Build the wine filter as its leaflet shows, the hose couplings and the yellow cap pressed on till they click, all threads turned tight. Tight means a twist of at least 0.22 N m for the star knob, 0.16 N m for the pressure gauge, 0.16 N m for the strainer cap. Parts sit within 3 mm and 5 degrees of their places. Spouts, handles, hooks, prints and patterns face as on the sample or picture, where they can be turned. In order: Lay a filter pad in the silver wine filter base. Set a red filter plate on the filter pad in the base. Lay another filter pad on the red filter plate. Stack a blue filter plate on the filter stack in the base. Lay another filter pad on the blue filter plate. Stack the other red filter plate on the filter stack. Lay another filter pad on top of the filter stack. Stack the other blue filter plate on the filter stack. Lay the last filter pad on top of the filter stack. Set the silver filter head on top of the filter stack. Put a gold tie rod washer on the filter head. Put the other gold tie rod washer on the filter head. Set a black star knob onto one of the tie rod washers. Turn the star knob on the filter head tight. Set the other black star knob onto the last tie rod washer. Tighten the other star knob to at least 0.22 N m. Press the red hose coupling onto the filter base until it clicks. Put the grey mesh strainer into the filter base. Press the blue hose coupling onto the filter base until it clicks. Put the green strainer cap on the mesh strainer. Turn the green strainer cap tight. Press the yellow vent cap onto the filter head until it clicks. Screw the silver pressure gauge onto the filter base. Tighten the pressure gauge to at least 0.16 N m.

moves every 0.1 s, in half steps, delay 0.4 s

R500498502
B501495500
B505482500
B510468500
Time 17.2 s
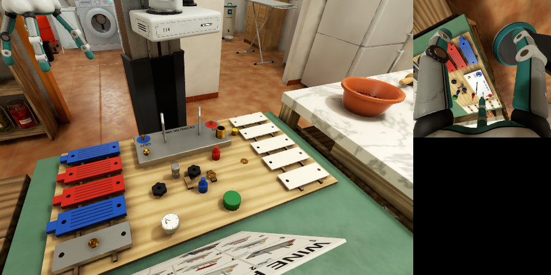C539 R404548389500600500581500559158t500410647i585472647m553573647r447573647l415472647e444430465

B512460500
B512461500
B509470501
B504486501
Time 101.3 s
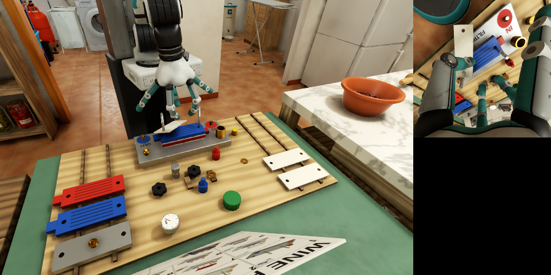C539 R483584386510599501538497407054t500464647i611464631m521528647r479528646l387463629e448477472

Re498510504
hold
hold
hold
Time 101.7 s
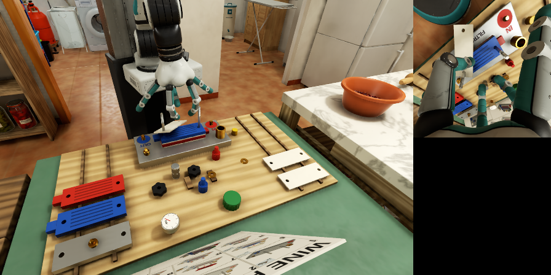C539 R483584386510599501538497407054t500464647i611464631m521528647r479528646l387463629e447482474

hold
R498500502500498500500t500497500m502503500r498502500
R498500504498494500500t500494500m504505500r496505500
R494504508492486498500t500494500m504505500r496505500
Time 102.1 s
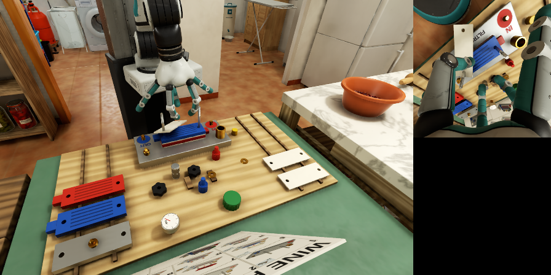C539 R483584386510599501538497407054t500464647i611464631m521528647r479528646l387463629e447483474

R488508512486478499500
R483516519480464501500
R481524525474452501500
R477530529468442503500
R473534531462438507500
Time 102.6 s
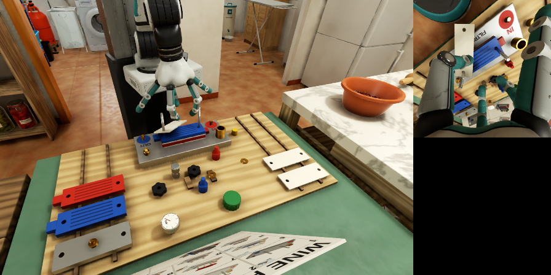C539 R483585386511599499543495410064t500459647i611464631m524532647r476532646l387463629e446483476

R475534531464440511500
R479532529468448511500
R485526521476462511500
R489518514484474509500
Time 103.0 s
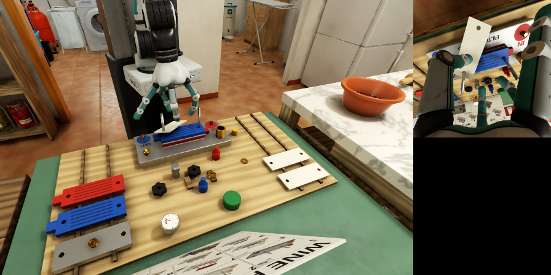C539 R479590391512598484571480432068t500458647i611464631m525534647r475534646l387463629e443481486

R492512506490484504500
R494506502496494502500
R498502500
R500500502500500500500
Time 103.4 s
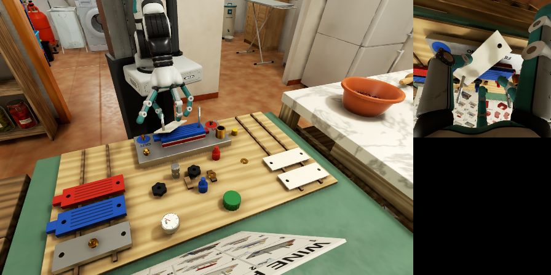C539 R475597396514593466592475470068t500458647i611464631m525534647r475534646l387463629e440481497

hold
R498500500
hold
hold
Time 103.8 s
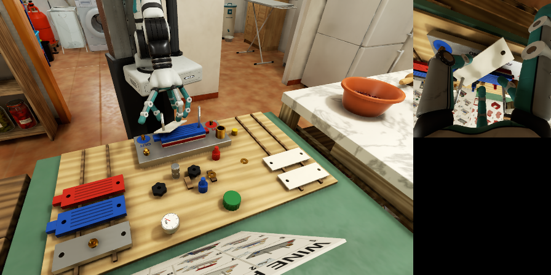C539 R474599397515592463595476478068t500458647i611464631m525534647r475534646l387463629e439481498

hold
hold
hold
R500500498
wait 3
R498504498
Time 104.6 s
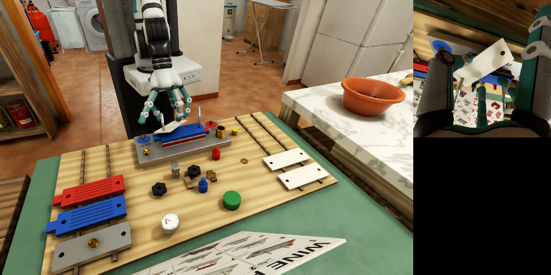C539 R474599397515592463595476478068t500458647i611464631m525534647r475534646l387463629e439481498

R500510496
R500516492
R502520490
R502518492
R502514494
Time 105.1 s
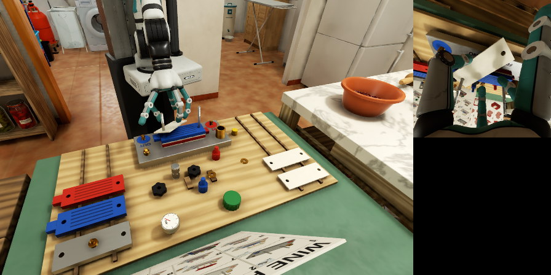C539 R474600397515592463595476478068t500458647i611464631m525534647r475534646l387463629e439481497

R500510496
R500508498
hold
hold
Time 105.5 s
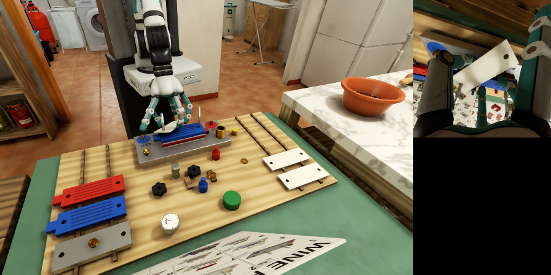C539 R474603395515592463595476478068t500458647i611464631m525534647r475534646l387463629e441481492

hold
Rt500504500i502500498m498497500r502498500
Rt500505500m497496500r503496500
Rt500505500m497496500
Rt500501500i502499498m499499500r501499500
Rt500504499i502499498m498498499r501498499l501500501
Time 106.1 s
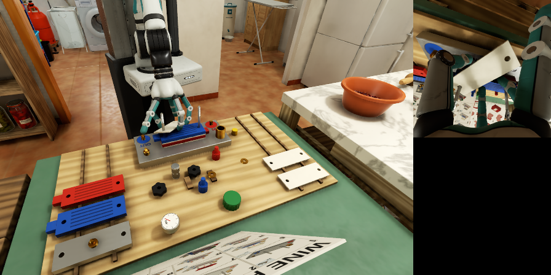C539 R475605394515592463595476478068t500458647i611464631m525534647r475534646l387463629e442481490

Rt500507497i499500501m496495498r503496498l504502504
Rt500510497i495501504m496493498r504494498l506502505
Rt500508497i493502506l506502505
Rt500508497i493502505l506502505
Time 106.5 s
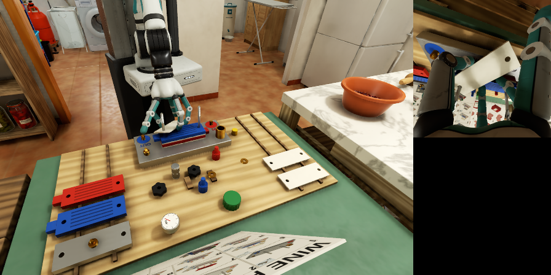C539 R475605394515592463595476478060t500462647i610464632m522531647r478531646l387463629e442481490

R498498500502498502500i494502505l506502505
R498496500506498502500i495502504l506502504
R500494498510500504500t500508498i495502504m497493498l506502504
R500494500512500506500i498501501l507502504
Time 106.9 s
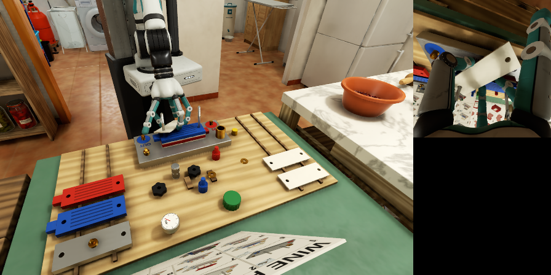C539 R475605394515592463595476478057t500464646i606465635m521530646r479530646l392465633e442481490

R500494500514500505500l507502504
R498492500516500505500l507502504
R498490498516500507500l507502503
R500490498518500507500
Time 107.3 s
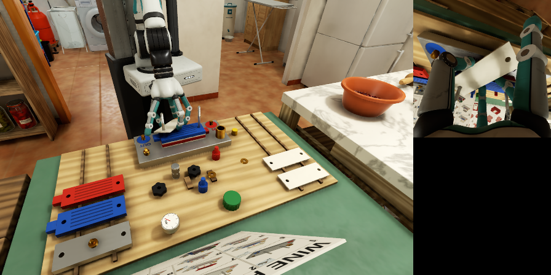C539 R475605394514593466595478478057t500464646i601467639m521530646r479530646l399467638e442481489

R500490500518500507500
R500492500516500507500
R500492498516500507500
R500492498516500505500m498493498r501494499l500500501
